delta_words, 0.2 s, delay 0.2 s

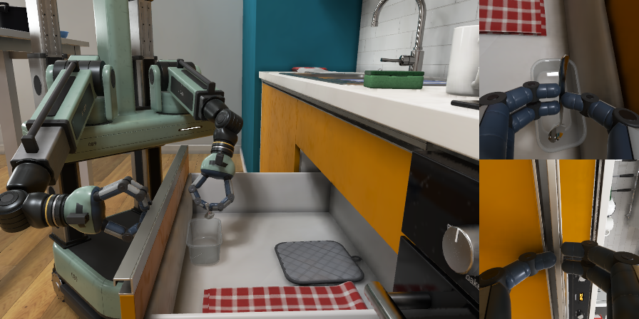R -162 261 611, 100 0 5, 0 -100 0, 4, tips 0 -12 131, 12 10 132, -12 10 132. L -75 357 834, -19 83 -53, -98 -18 8, 0, tips 0 11 130, 12 -7 130, -12 -6 131. Camera 902, 0 26 97, 100 -1 0

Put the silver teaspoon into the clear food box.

R right 0 tipaway 0 close 4t500514490i500485490m500485489 L left 1 down 43 tipaway 0 close 1t500498498i500501500m500502499
